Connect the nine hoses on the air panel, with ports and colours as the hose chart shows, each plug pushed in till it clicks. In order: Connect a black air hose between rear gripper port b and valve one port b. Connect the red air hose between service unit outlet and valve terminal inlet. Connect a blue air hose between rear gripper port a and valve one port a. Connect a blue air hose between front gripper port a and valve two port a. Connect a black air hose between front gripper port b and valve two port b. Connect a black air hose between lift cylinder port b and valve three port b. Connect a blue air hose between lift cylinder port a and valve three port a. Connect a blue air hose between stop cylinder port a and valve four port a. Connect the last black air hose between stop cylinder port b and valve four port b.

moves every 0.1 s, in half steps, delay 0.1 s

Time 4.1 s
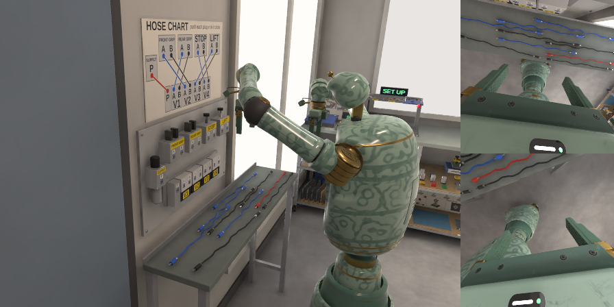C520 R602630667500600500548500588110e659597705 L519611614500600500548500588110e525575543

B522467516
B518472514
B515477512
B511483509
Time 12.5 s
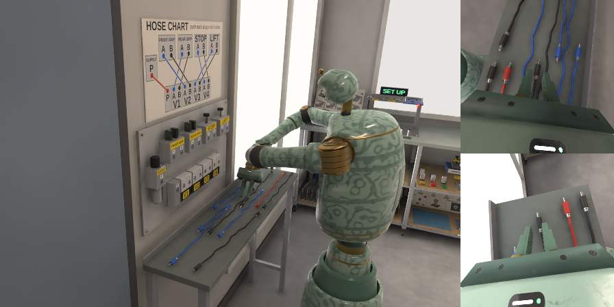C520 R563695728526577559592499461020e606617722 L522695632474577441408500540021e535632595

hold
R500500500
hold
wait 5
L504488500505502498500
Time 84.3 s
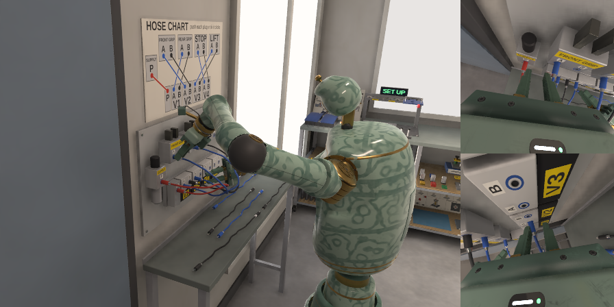C520 R482659595411521459519598508024e594668647 L460616538442579521533499594024e513584458

R520524535509510465500 L489544430501476498500
R522524531509512465497 L490550432501476498497
R524524525509514465500 L492554433501476498500
R525524522511516465500 L493556436500478496500
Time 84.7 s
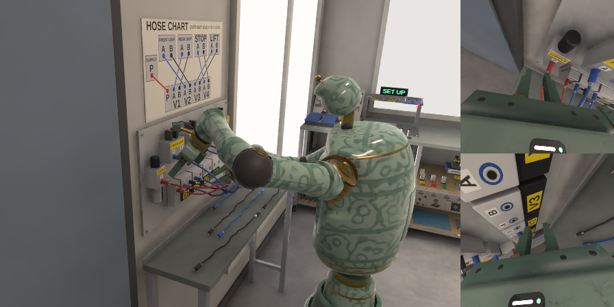C520 R486665603417546468545589511022e592662653 L457625522441580511515498599021e516590449

R528524521512518468500 L494560439500478496500
R531526520512518468500 L496560439501476498500
R534528517512520468500e478452521 L497560442501476498500
R535528515512522468500e474436526 L498560445501478498500
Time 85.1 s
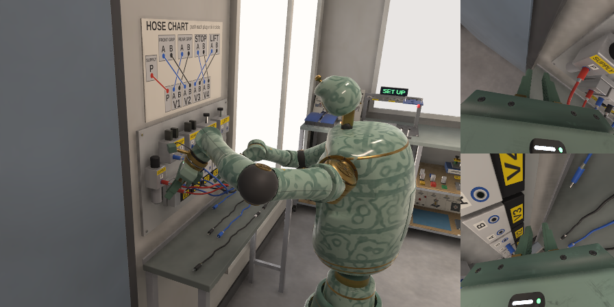C520 R492670608427567483566574509021e589655656 L456638508441581501498497600021e519597442

R537528516513522471500e472432520 L498562445501476498500
R538526512514522471500e471438512 L501562448501476498500
R541526511514522471500e468444504 L503562453499476497500
R544526510514524471500e466444498 L504564456499476497500
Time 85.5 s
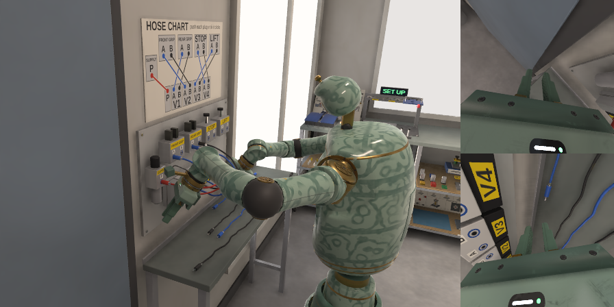C520 R500676611442581501581558503021e583642660 L455652497443582492480496598021e521603438

R544528510514524473500e466442494 L503564462501476498500
R543526507514524473500e464442487 L505564467500476500500
R545524506514524471500e463444480 L508564475498476499500
R548524505516524472500e463448475 L512564481498476499500
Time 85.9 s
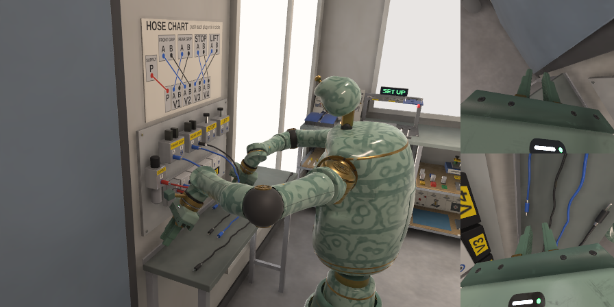C520 R509682613461590519591541492021e576630659 L456666488447583481463497593021e521607437

R546524505516524474500e462452471 L517562490498474499500
R545522502516524474500e462454466 L520560498497474501500
R543518497516524474500e460460457 L525554508497476501500
R543518492517524475500e460466452 L530548517497476501500
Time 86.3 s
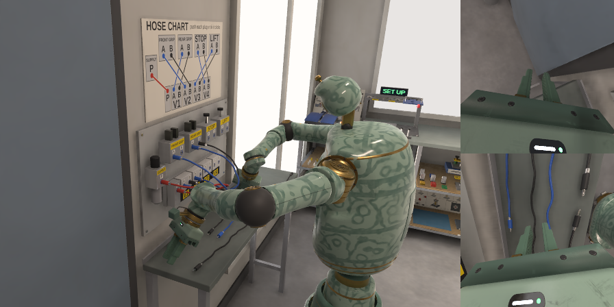C520 R519687614483592534595525479021e568619653 L459680486452582470446499584021e517609442

R540516489517524475500e463482449 L535542530497476503500
R538516483517524475500 L542538544496476505500
R535514480517522477500 L546530559494476504500
R532512477516520478500 L548522566495478502500
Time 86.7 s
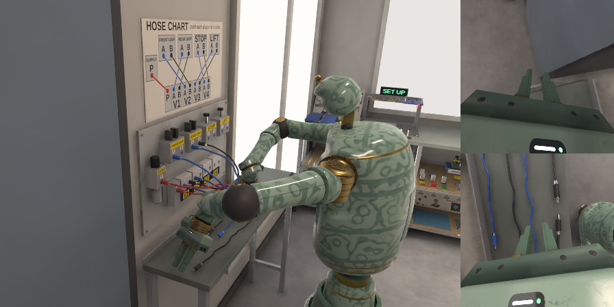C520 R528691612508588547593511464021e560615642 L467690492456580459431499572021e509612453

R525510476512516481500 L547514568497480503500
R520508478511514485500 L544508565497484503500
R516504483509512489500 L536504557497490501500
R513504486508508492500 L530502546497492501500
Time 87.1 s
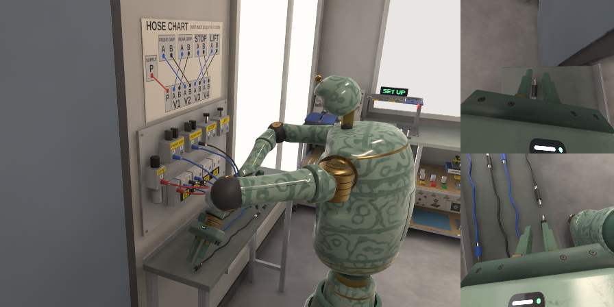C520 R533694607526580553588502453021e555618632 L476694506461578450421500561021e501615471

R508502491505504493500 L521500533e492496544
R505502493 L515500522500496500500e495494533
R502500496501502498500 L509498510e497494516
hold
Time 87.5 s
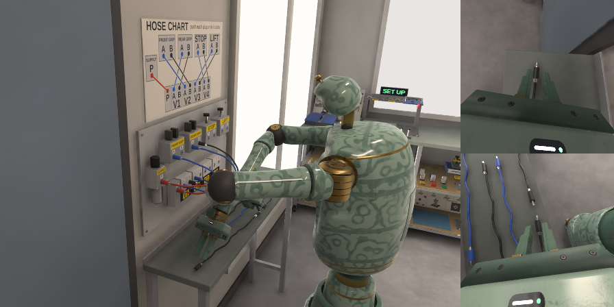C520 R535694605532577555586500449021e554619628 L481694514463577448418500558021e499614481

hold
hold
hold
R506510507 L494510493500496500500
